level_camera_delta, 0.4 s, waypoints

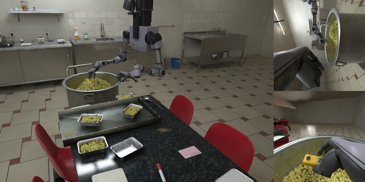R -512 765 2105, 13 78 -61, -93 -11 -34, 16, tips 16 24 125, 22 64 125, 5 45 63, -12 43 55, -28 41 50. L -183 666 1776, -79 57 -25, 46 27 -85, 0, tips 21 -44 80, 20 -47 124, 5 -43 75, -11 -40 66, -27 -38 60. Base. Camera 1599, 1 40 92, 100 -1 0

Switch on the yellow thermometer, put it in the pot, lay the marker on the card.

R500500499500500500486t504517496i498484494m500500500r500501500l500500500 L500500500t500500500i500500500m500500500r500500500l500500501
